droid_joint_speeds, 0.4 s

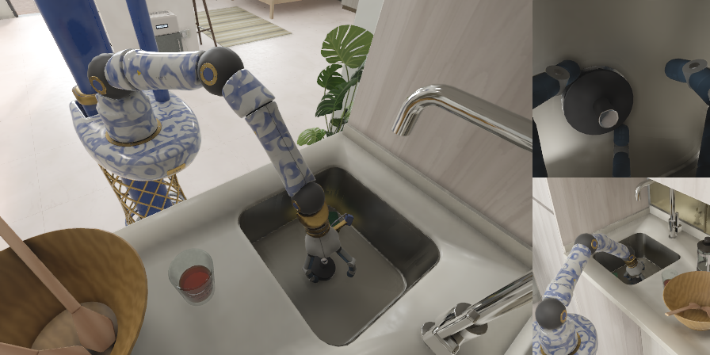R joints -28 70 -17 68 37 22 35, 702 217 27, 39 13 -91, 71 -68 20, 88, tips 0 -51 147, 46 27 147, -45 26 147. Torso joints 534. Camera 820 -145 710, -51 47 -72, 66 75 3

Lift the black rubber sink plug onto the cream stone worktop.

[0.00, 0.01, 0.00, -0.01, 0.00, 0.00, 0.00, 0.49, 0.000, -0.004, 0.000, -0.020, -0.011, -0.001, 0.001, 0.000, 0.000, 0.000]
